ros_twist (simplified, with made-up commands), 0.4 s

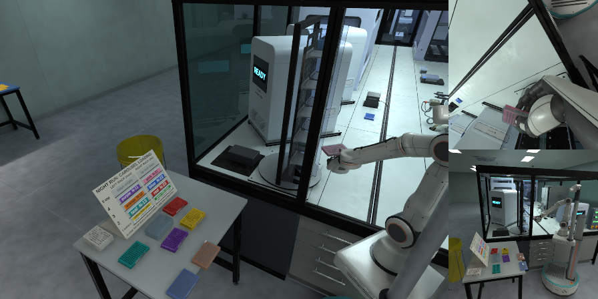R 572 -182 298, 80 -60 1, 0 -1 -100, 10, tips 21 50 176, 34 81 178, 9 82 178, -15 61 80, -31 60 73. Base. Camera -278 897 1094, 77 -35 -53, -42 -91 -1

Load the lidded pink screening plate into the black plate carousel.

twist: {linear: {x: 0.077, y: -0.088, z: 0.082}, angular: {x: 0.00, y: -0.03, z: 0.58}}
gripper: {position: 0.000}
thumb: {thumb_x: 0.000, thumb_y: 0.000, thumb_z: 0.000}
index: {index_x: 0.000, index_y: 0.000, index_z: 0.000}
middle: {middle_x: 0.000, middle_y: 0.000, middle_z: 0.000}
ring: {ring_x: 0.000, ring_y: 0.000, ring_z: 0.000}
little: {little_x: 0.000, little_y: 0.000, little_z: 0.000}
cmd_vel: {linear: {x: 0.000, y: 0.000}, angular: {z: 0.000}}
